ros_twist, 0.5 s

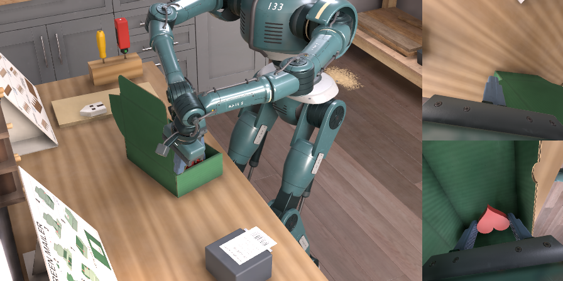R 497 93 859, 0 17 -99, -100 5 1, 65. L 631 203 956, -1 -27 -96, -5 -96 27, 0. Base. Camera 1399 1190 1877, -55 -62 -56, -73 68 -2

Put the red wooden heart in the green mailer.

right_twist: {linear: {x: -0.001, y: 0.002, z: -0.069}, angular: {x: 0.00, y: 0.00, z: 0.00}}
right_gripper: {position: 0.076}
left_twist: {linear: {x: 0.000, y: 0.000, z: 0.000}, angular: {x: 0.00, y: 0.00, z: 0.00}}
left_gripper: {position: 0.000}
cmd_vel: {linear: {x: 0.000, y: 0.000}, angular: {z: 0.000}}
